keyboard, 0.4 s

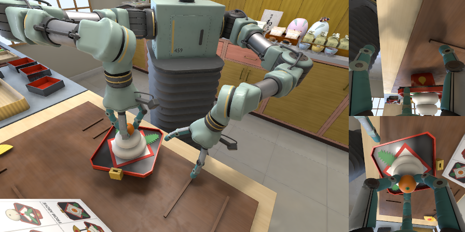R -119 351 365, 0 100 -1, -80 0 -60, 33, tips 0 -23 145, 22 13 145, -21 14 146. L 71 451 374, -35 93 12, 15 18 -97, 142, tips 0 82 147, 71 -41 147, -71 -41 147. Base. Camera 515, 3 63 78, 100 -5 0

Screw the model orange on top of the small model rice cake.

R> r1 e12 x15 middle 0 0 -1 L> a6 f2 w1
